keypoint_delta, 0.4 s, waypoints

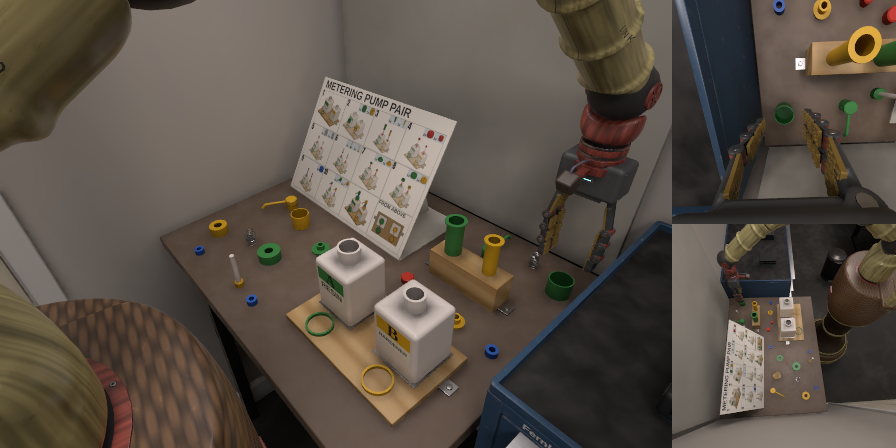R 363 502 566, -1 100 -1, -62 0 78, 61. Base. Camera 610, -5 59 80, 100 8 0

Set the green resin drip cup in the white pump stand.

R507527503502499503502499503 B500500500
